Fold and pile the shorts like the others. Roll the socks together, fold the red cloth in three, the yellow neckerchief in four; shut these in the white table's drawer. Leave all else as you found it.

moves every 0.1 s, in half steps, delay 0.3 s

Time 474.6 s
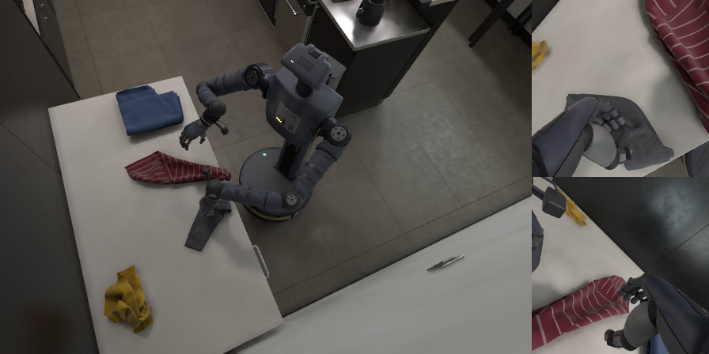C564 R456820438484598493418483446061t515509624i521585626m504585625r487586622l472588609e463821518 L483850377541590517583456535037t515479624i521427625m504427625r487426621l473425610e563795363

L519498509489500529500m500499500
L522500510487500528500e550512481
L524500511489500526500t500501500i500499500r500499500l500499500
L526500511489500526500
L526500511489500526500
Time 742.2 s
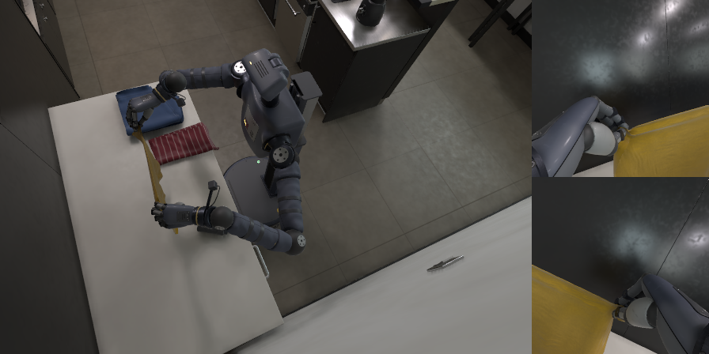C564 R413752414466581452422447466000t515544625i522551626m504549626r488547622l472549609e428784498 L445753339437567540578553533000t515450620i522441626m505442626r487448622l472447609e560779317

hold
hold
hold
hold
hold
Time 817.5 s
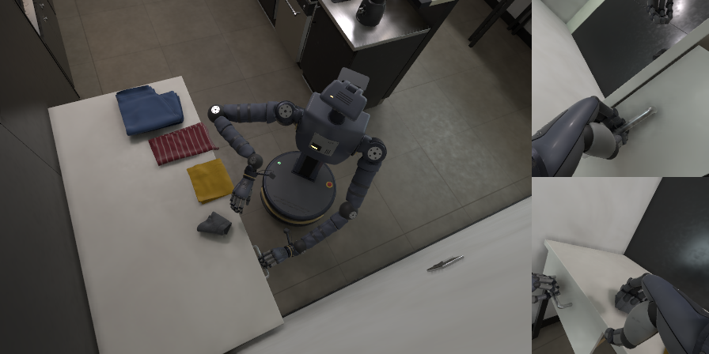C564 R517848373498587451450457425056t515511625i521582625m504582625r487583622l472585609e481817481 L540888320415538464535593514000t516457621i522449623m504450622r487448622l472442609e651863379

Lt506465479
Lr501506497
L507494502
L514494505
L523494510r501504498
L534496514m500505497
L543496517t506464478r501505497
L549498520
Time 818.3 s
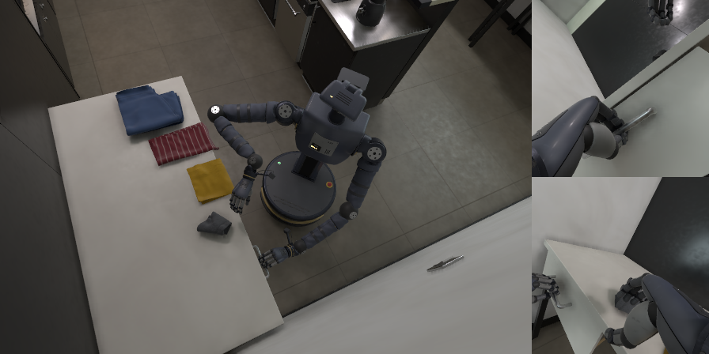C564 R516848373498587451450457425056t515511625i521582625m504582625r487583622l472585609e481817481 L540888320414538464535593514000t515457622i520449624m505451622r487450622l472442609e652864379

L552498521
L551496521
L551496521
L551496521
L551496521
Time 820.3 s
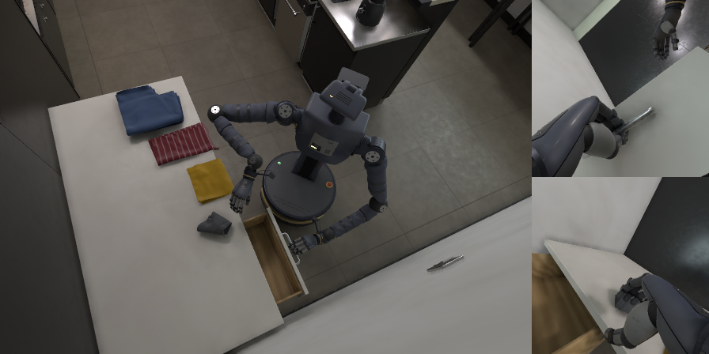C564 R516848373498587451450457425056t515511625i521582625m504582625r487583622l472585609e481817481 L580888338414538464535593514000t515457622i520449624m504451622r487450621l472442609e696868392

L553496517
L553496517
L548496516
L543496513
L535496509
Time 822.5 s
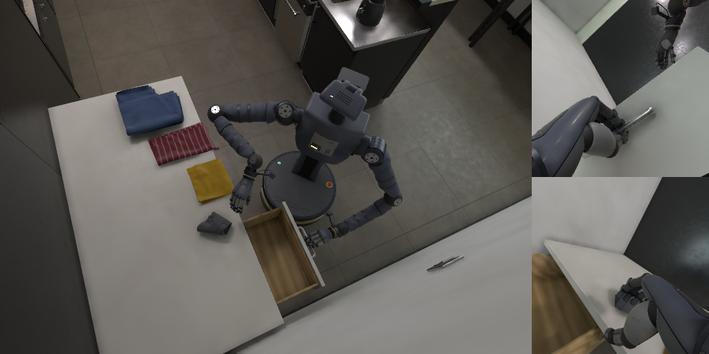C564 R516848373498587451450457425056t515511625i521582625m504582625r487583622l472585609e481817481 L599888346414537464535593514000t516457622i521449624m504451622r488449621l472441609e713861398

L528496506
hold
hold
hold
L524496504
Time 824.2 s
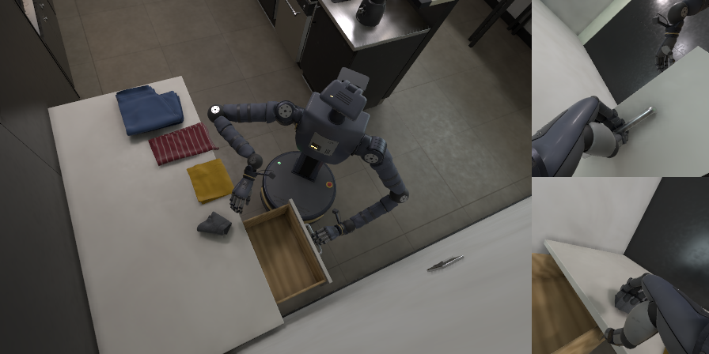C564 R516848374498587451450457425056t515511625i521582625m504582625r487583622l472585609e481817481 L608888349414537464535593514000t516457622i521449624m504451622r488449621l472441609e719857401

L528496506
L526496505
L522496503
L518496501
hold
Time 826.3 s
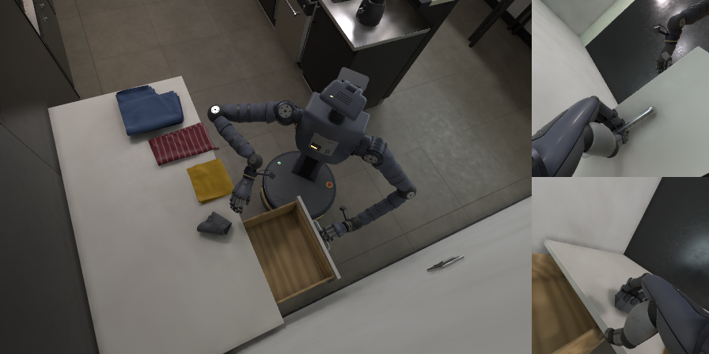C564 R516848374498587451450457425056t515511625i521582625m504582625r487583622l472585609e481817481 L619888354414537464535593514000t516457622i521449624m504451622r488449621l472441609e727851404

L514496499
hold
L517496499
L524496502
L532496506
L536496508
L536496508
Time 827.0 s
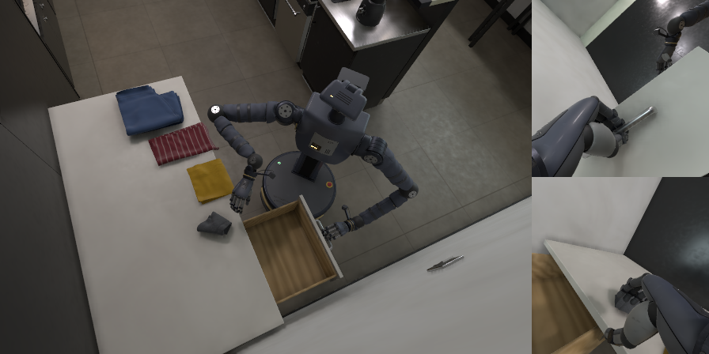C564 R516848374498587451450457425056t515511625i521582625m504582625r487583622l472585609e481817481 L622888355414537464535593514000t516457622i521449624m504451622r488449621l472441609e729849405

L528496504
hold
L514496499
hold
hold
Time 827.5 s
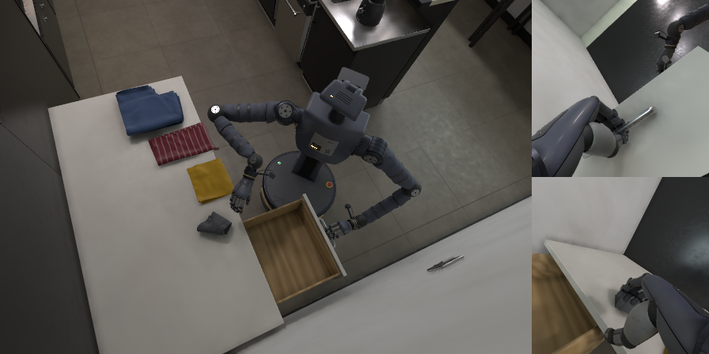C564 R517848374498587451450457425056t515511625i521582625m504582625r487583622l472585609e481817481 L626888357414537464535593514000t516457622i521449624m504451622r488449621l472441609e731846406

R502496503501500502500
R502496503504500505500t500499500i500501500m500501500r500501500l500501500 Lt504472485i498514493m501504498l500502500
R500494503503502508500 L512496499t501490496i499505498m500501499r500501499l500501500
R498492501505502509500t500498500i500502500m500502500r500502500l500502500 Lt500501500i502500500m500499500r500499500l500499500
R496490501507502510500m500502500 L510498500t500502500i504498500m499498500r500498500l500498500
R493490500507502510500t500497500i500502500m500503500r500502500l500502500 Lt500498499i501500500m500500499r500499500l500499500
R490492500507502510500i500502500 Lt499498499i500499500m500499499r500499500l500498500
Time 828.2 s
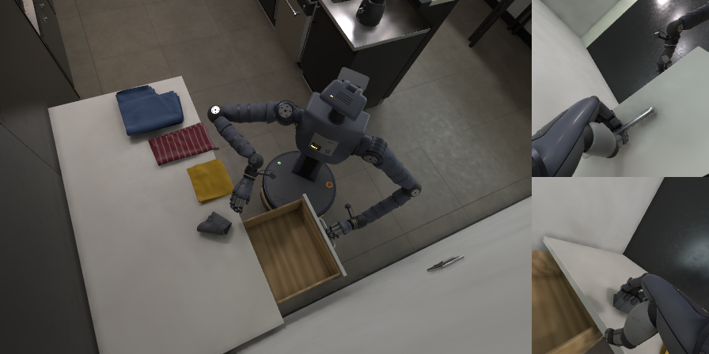C564 R516847374494588453451457424057t515511625i521583625m504583625r487584622l472586609e481817480 L626888357414537464534593514000t516459623i518448624m504451623r488449621l473441609e731846406

R489492499507502510500t500497500i500503500m500502500r500503500l500502500 L502504503t499501499i501495500m500495500r500495500l499495500
R488490497509502508500r500502500 Lt499508500i501489501m500488501r499484501l500493500
R485490497509502508500t500498500i500502500m500502500r500503500l500502499 Lt499506500i500493501m500490502r500491500l500497500
R484490495508500507500m500502500 Lt499511501i499491501m500489502r500491499l500494500
R484492492508500504500t500497500i500502500m500503500r500502500l500502499 L501504502502500499500t500506501i499496500m500495501r501497499l500497500
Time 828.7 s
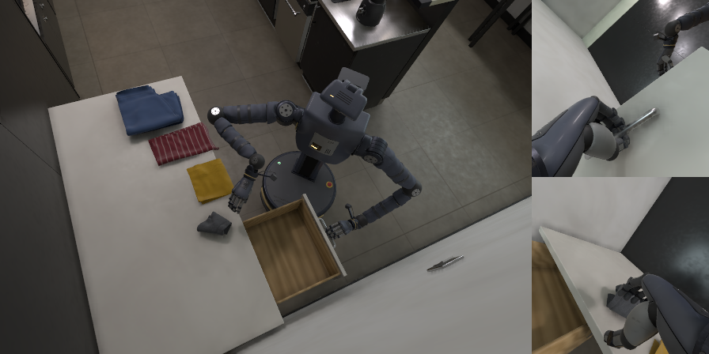C564 R513845374485591460454458422064t515507625i521587625m504586625r487587622l472589609e481816476 L627887357414537464534593514007t516465623i522442624m504443623r487441622l472435609e731846406

R484492492507500502500i500502500l500504499 Lt500507500i500493500m500493500r500494500l500494500
R483492491506502501500t500496500i500504500m500504500r500504500l500507498 L501502502t500503500i500496500m500497500r500497500l500497500
R481492489507502500500 L509498505t500503500i500496500m500496500r500496500l500496500
R479492486507502500500t500495500i500505500m500505500r500505500l500505498 L519494508t500503500i500497500m500497500l500497500
R475490484506502498500 L531492511r500498500
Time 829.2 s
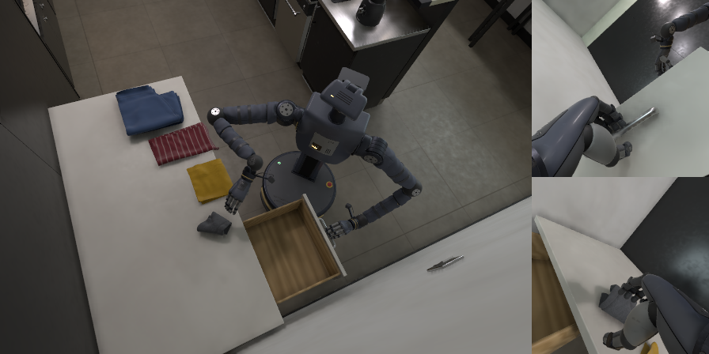C564 R509843373482592466455462419070t515504625i521589625m504589625r487589622l473589609e481814474 L627888357414537464534593515028t515475624i521432625m504432625r488431622l473429609e731845406

R473490481506504495500t500495500i500505500m500505500r500504500l500504498 L539490515t500502500i500498500m500498500r500498500l500498500
R471492479506504495500r500504500 L541486517
R471492479506504495500t500496500i500505500m500505500r500505500l499504498 L538484514t500502500i500498500m500498500r500498500l500498500
R471496479506504495500 L527482509r500499500
R473498478505504496500t500497499i500503500m500504500r500503500l500502499 L515478506t500502500i500498500r500499500
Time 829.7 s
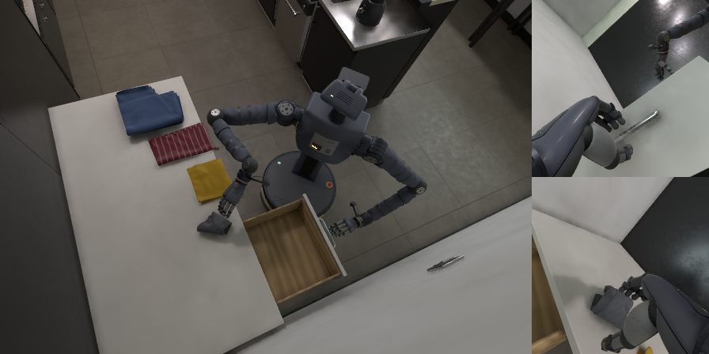C564 R502841368484595473452469418085t515497625i521597625m504597625r487597622l473597606e481813471 L635885360415538464535593515036t515478624i521428625m504428625r488427622l473425609e736838407

R476498478505504496500m500502500 L506468501503498498500r500499500l500499500
R476498478505504496500t500497499i500502500m500503500r500503500l500502499 L502458496505496494500t500502500i500499500m500499500l500498500
R476500478506504498500e503492478 L496444495508492491500r500499500
R476504478506504498500t501497500i500502500m500503500r500503500l500502499 L492432493511490489500i500499500m500498500r500498500
R476506478506504495500l500502499 L488422491515488486500
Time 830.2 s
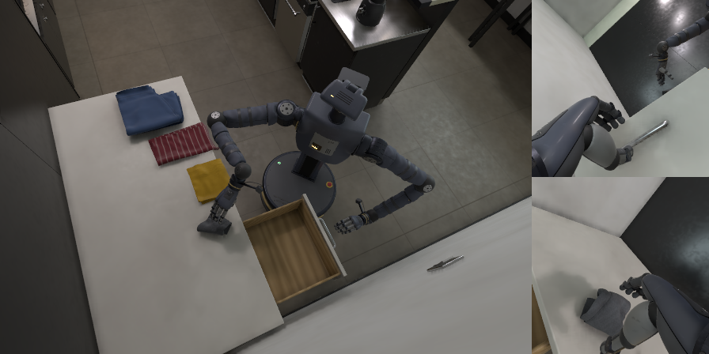C564 R495840362487597479447475419094t515493624i521602625m504602625r487602622l472600604e481813466 L639878361416540464536592517040t515481624i521425625m504426625r487425622l473423609e740827405

R479508479506504495500t500498500i500502500r500502500l500502499 L484416489516488485500t501502500i500498500l500499500
R480506480505502496500m500501500 L481422489515488486500m500499500
R483506485503502498500m500501500 L481432489512490486500r500499500e481406479
R489504489502502499500 L484446492510492490500
R493502490502502499500 L488460494508494494500
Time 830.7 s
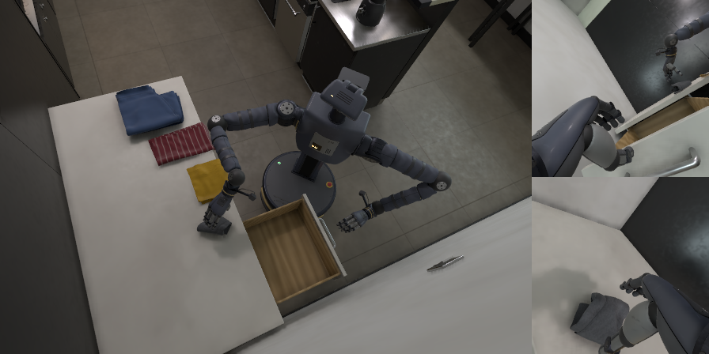C564 R489842357490598485444482419096t515489623i521603625m504604625r487605622l472604603e482812461 L637861359425554462544584531043t515482624i521424625m504424625r487423622l473422609e740804397

L494480495
R499500498
hold
hold
R500506500
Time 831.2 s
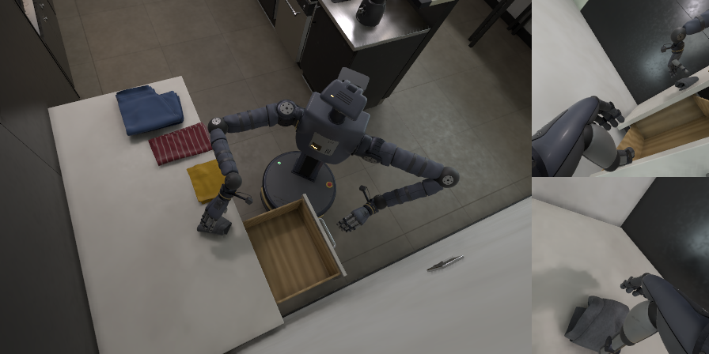C564 R487843355491599487443484419096t515489623i521604624m504605625r487605622l472604603e483812458 L634851357431561462548578539045t515483624i521423625m504423625r487423622l473421609e737787394

R500510500498498501500
R502516499
R502520499498498501500t500499500i500501500m500501500r501501500
R502526496498496501500
R499530496498496501500
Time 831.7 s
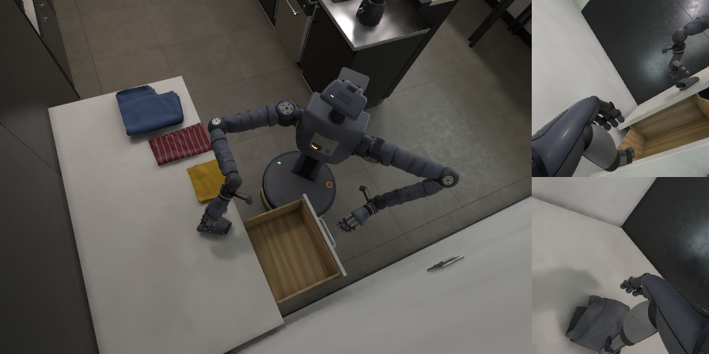C564 R487845355490599486444483419096t515489623i521604624m504605625r487605622l472604603e483813459 L634851357431561462548579539045t515483624i521423625m504423625r487423622l473421609e737788395

R500534497498498501500
R500532497l500501500
R500532497502498499500
R498532497e502504496
R499528498505500496500
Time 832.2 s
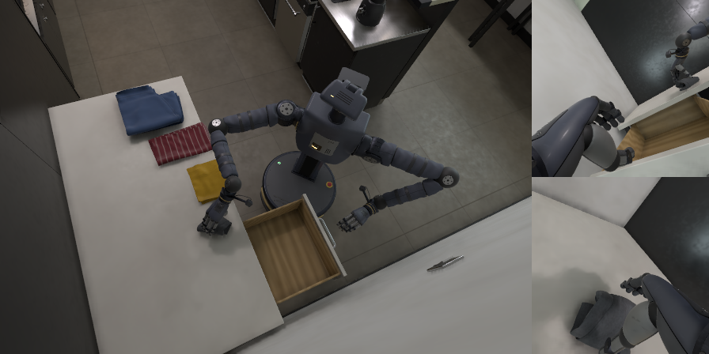C564 R487853354490598485446482418096t515488623i522606624m504606626r488607622l472604603e483816459 L634851357431561462548579539045t515483624i521423625m504423625r487423622l473421609e737788395

R499522498506500495500
R499518498506500495500
R499514498506500498500t500502501i500498501m500498500r500498500l500501500
R498510497508500497500
R498506497508500494500t500504501i499497501m500497500r500497500l500498501
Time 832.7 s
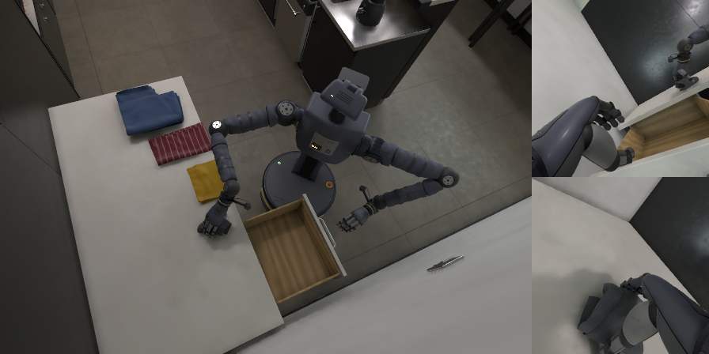C564 R487860353493599489446487417096t515488623i522606624m504606626r488607622l472603603e484818458 L634851357431561462548579539045t515483624i521423625m504423625r487423622l473421609e737788395

R498504497508500494500t500509502i499494502m500497500r500493500l500495503
R499504498506500495500t501526504i499485503m500492500r500493500l500495503
R499502498505500496500t501542502i499477503m500488501
Rt502543498i500477501m500488500r499497500l500498501
Rt502527496i500487499r499497500l500498501
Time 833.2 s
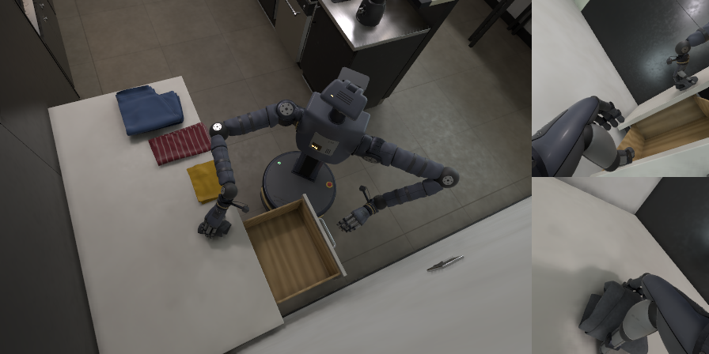C564 R487862353497600495446494416091t515495625i521600626m504602625r488600622l472600605e484818455 L634851357431561462548579539045t515483624i521423625m504423625r487423622l473421609e737788395

Rt501517492i500474492m500477497r500492500l500494503
Rt500505495i500481494m500482498r500494500l500495502 L500498500
Rt499485501i500501499m500497500r500499500l500499500
Rt499465503i501526502m500519501r500506500l500504498
Rt499462502i501532501m500523501r500507500l500506498
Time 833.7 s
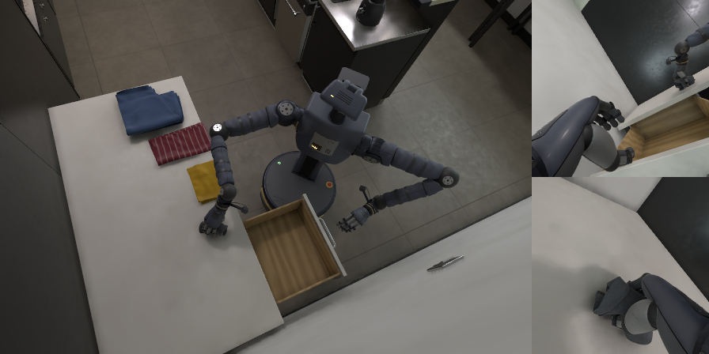C564 R487862353498600497445496416019t516539623i520567625m504578625r487592622l472594608e485817454 L634851357431561462548579539045t515483624i521423625m504423625r487423622l473421609e737788395

Rt500470499
Rt500482498m500506500
R499500498t500495499
Rt500501500
Rt500507501i499496501m500499500r500495500l500496502
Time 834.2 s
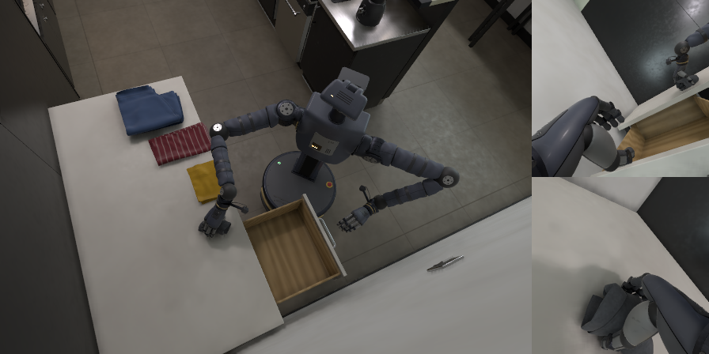C564 R487862353498600497445496416084t515497625i521596625m504597625r487597622l472598606e485817454 L634850357431561462548579539045t515483624i521423625m504423625r487423622l473421609e737787395

Rt500520502i499488501m500494500r500493500l501494503
Rt501531501i499482501m500491500
Rt500502500i500499500m500499500r500498500l500498501
Rt500505499i500498500m500497500r500495500l500496501
Rt500504498i500497499m500495499r500493500l500494501
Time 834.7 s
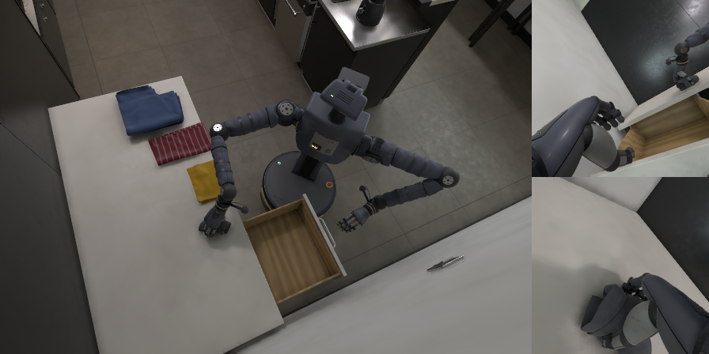C564 R487862353498600497445496416063t515511626i520586626m504592625r487591622l473593608e485817454 L634850357431561462548579539045t515483624i521423625m504423625r487423622l473421609e737787395

Rt500508498i500494499r500495500
R500500500t500497500i500502500m500499500r500501500l500501500
Rt499485500i501509500m500505501r500506500l500504499
Rt499483500i501510500m500506501r500507500l500506498
Rt500487499l500505498
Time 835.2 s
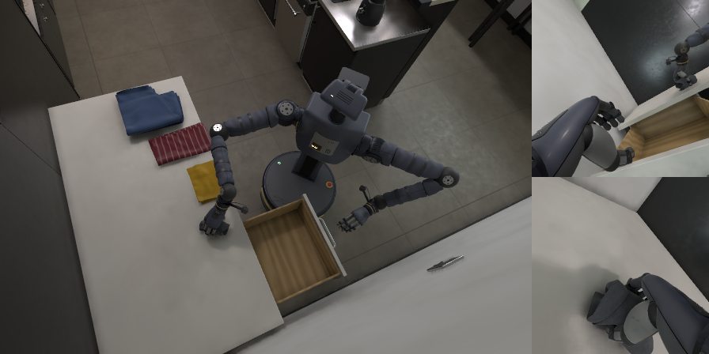C564 R487862353498600497445496416052t516518624i520582626m504586625r487586622l472588609e485817454 L634850357431561462548579539045t515483624i521423625m504423625r487423622l473421609e737787395

Rt500494500
Rt500499500
hold
Rt500506500i500498500m500499499r500494500l500495502
Rt501519500i499490500m500495499
Rt502535497i499482500m500490499l500495502
R499500498t503542491i499477498m500486499r500495500l500495501
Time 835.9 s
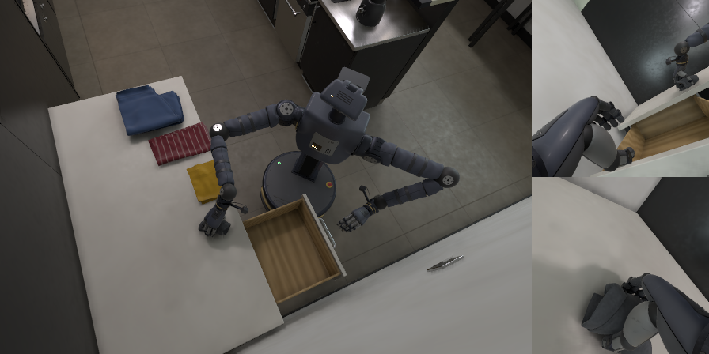C564 R487862353498600497446496416076t515501625i521592626m504592626r487593622l472594607e485817454 L634850357431561462548579539045t515483624i521423625m504423625r487423622l473421609e737787395

Rt502531490i500479496m500484498r500489500l500489500
R500500500498500501500t501513495i500485497m500484499r500483500l500483500
Rt500501500i500492499m500491500r500488500l500489500
Rt499488504i500502501m500502501r500499500l500500501
Rt498478505i500509501m500508501r500507500l500507500
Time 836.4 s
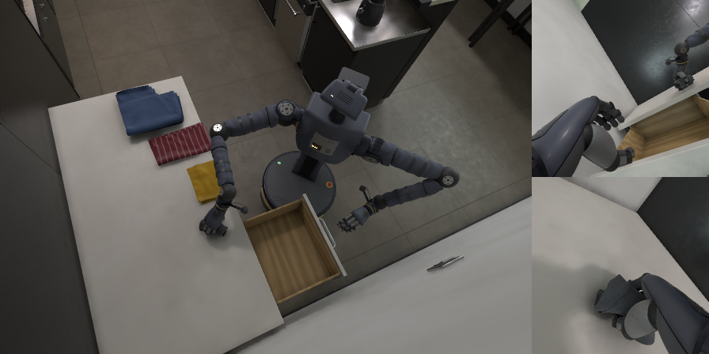C564 R486862352498600497445496416017t517542619i520570624m504577624r487583622l472584610e485817454 L634850357431561462548579539045t515483624i521423625m504423625r487423622l473421609e737787395

R499500498t498475504i500514501m500511501r500510499l500509499
R499500498498500501500i500508501m500505501r500504499l500503499
Rt500492500r500501500l500502500
Rt500499500i500498500m500498500r500497500l500498500
Rt500502500m500498500
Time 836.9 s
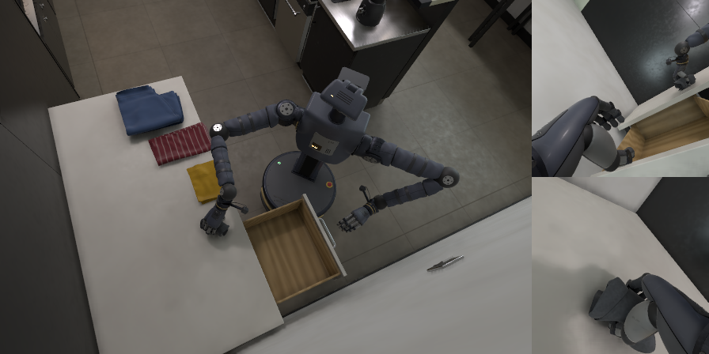C564 R486862352498600496445495416041t515521624i521576625m504577625r487579622l472580610e485818454 L634850357431561462548579539045t515483624i521423625m504423625r487423622l473421609e737787395

R500500500498500501500t500509499i500496499r500494500l500494500
Rt502525495i500488498m500494499
R500500500498500501500t504539487i500480495m500489497r500495500l500495500
R500500500498500501500t504539484i500478494m500486496r500495500l500495500
R500500500498500501500t503526488i500483495m501488497r500493500l500493500
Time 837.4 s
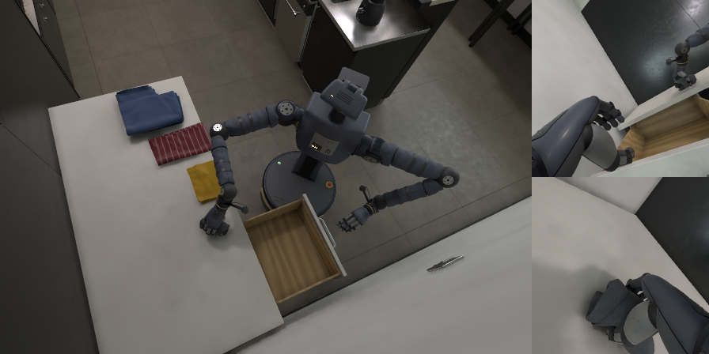C564 R486862352497600495446494416037t515524623i521574625m504576625r487575622l472577609e485818455 L634850357431561462548579539045t515483624i521423625m504423625r487423622l473421609e737787395

R500500500497500502500t501514495i499487497m501493499r500493500l500493500
Rt500507499i499490498m500495500r500494500l501494500
R501500502498500501500t500503500i499492499m500496500r500495500l501495500
R501498502498500501500i500491499m500495500r500496500l500496500
R500500500497500502500t500504499i500493499m500496500r500496500
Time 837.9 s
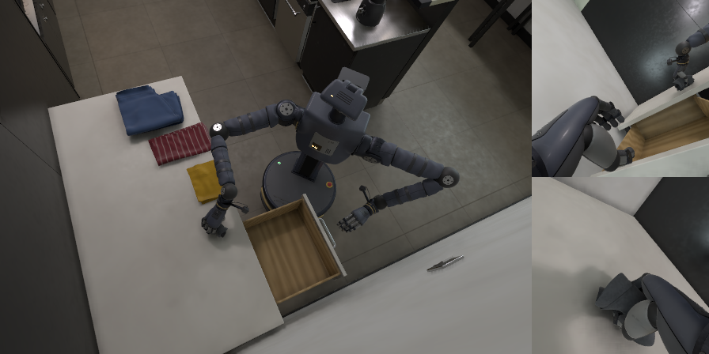C564 R486862352495600493446491416009t517542619i521566624m505567624r487567622l472568609e484818455 L634850357431561462548579539045t515483624i521423625m504423625r487423622l473421609e737787395

R500500500497500502500t501515494i500487496m500493498l500498500
R500500500497500502500t501517493i500487496r500497499l500498500
Rt500514495i500489497m500495498
Rt499506498i500493498m500497499
Rt499504500i500494499r500498500l500499500
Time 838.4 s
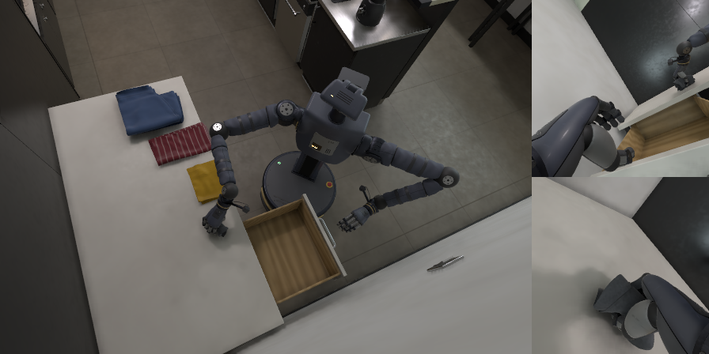C564 R486862352493599490446488417009t517540621i521563625m504564624r487562622l472563609e484818456 L634850357431561462548579539045t515483624i521423625m504423625r487423622l473421609e737787395

Rt499502500i500495499m500498500r500497500l500498500
Rt499499500i500497499m500499500
Rt499497501i500499500
Rt499497501
hold
Ri500499500
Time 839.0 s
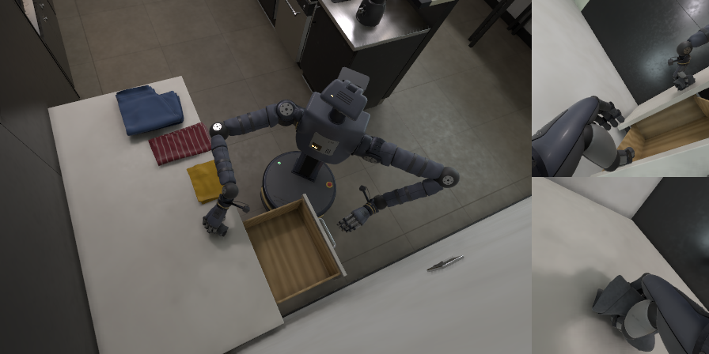C564 R486862352493599490446488417013t516535623i521563625m504563625r487560622l472561609e484818456 L634850357431561462548579539045t515483624i521423625m504423625r487423622l473421609e737787395

hold
Rt499500500
Rt500505499i500497499m500499500l500499500
Rt501512496i499493498m500497499
Rt501519494i499490497m500495499
Rt501517494r501499500
Rt503526489i499486495m501493498
Rt504534482i499480492m501490496r500498500l500499500
Rt505535480i499479491m501489495
Rt505536479i500478490r500497499l500498500
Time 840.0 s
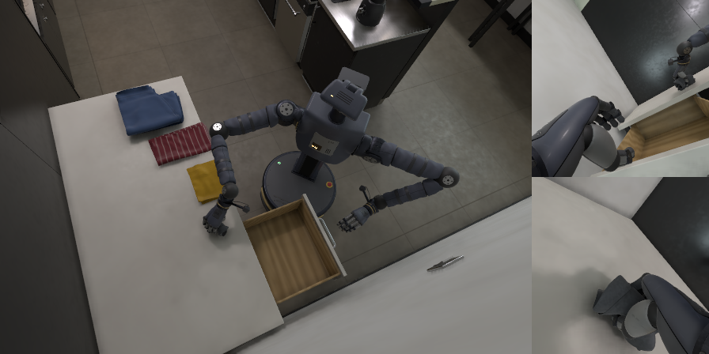C564 R486862352493599490446488417009t516537623i521561625m504561625r487559622l472560609e484818456 L634850357431561462548579539045t515483624i521423625m504423625r487423622l473421609e737787395

R500500503
Ri502477491m500488496
Rm500488495r500497500
Rt505536479l501499500
Ri496477490m501487495r500496499l501498500
Rt504537479
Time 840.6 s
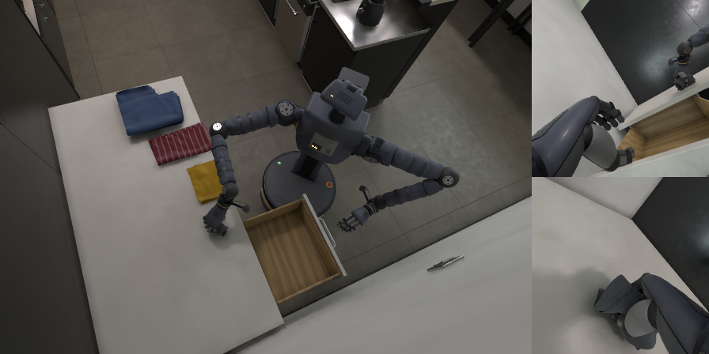C564 R486862352493599490446488417007t516539622i521561625m504561625r487559622l472558610e484818457 L634850357431561462548579539045t515483624i521423625m504423625r487423622l473421609e737787395

R502494499
R502484499i491479491m500486494r501496499
R503472500
R504460502m500485493
R507452502i489482492l500499500
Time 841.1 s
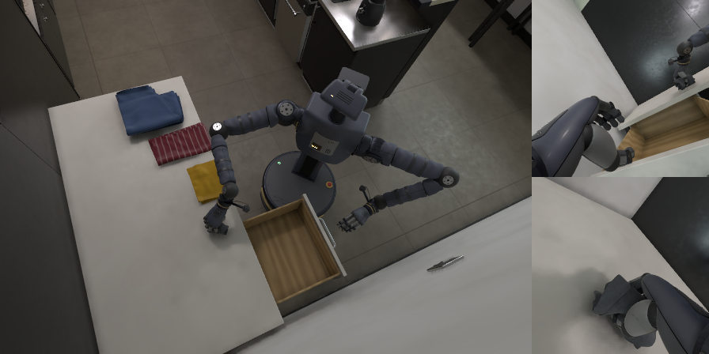C564 R486862352493599490446488417006t518539623i530558625m505562626r487558623l473557610e484818456 L634850357431561462548579539045t515483624i521423625m504423625r487423622l473421609e737787395

R512448503497502500500
R526448500498506501500i490480491e500480490
R540446497498510501500i493478490r500496499e505476474
R554450491497514502500t506537479
R563458490497516502500i498476489
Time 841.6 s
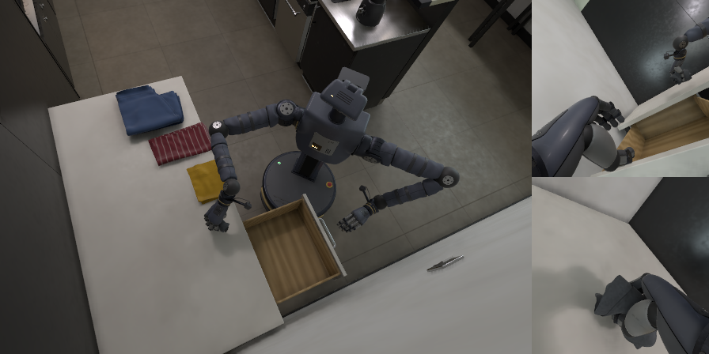C564 R488851352493599489446487417006t515540622i527559625m505562626r487557623l473556610e484815456 L634850357431561462548579539045t515483624i521423625m504423625r487423622l473421609e737787395

R565468490497518502500
R565480490498516504500
R564490491500516503500m500484493r502491496
R564498494498514501500
R562500495498514501500e526494452
